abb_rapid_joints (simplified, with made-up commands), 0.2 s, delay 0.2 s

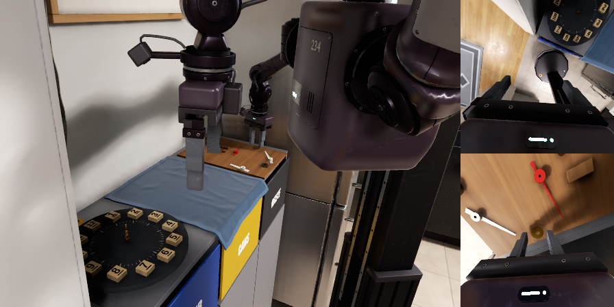R joints 86 126 -121 84 -56 6 13, 55 -668 32, 0 0 -100, 59 -81 0, 40. L joints 148 46 -117 136 -74 39 160, 328 158 342, 0 0 -100, -28 -96 0, 110. Torso joints 871. Base. Camera 365 605 553, -14 -90 -40, -99 14 5
T_ROB_R: MoveAbsJ [85.5,126.0,-121.2,83.6,-55.7,6.3,12.9], v10, fine, tool0;
T_ROB_R: g_MoveTo 40.0;
T_ROB_L: MoveAbsJ [148.0,45.6,-116.5,135.6,-74.1,39.1,159.7], v10, fine, tool0;
T_ROB_L: g_MoveTo 110.0;
Set_torso [871.4];
Set_base [0.0,0.0,0.0];

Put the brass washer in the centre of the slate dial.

T_ROB_R: MoveAbsJ [87.4,125.4,-123.9,82.5,-54.4,5.8,12.5], v60, fine, tool0;
T_ROB_R: g_MoveTo 40.6;
T_ROB_L: MoveAbsJ [148.2,45.6,-116.4,135.4,-74.3,39.5,159.5], v10, fine, tool0;
Set_torso [869.2];
Set_base [0.1,0.1,0.0];
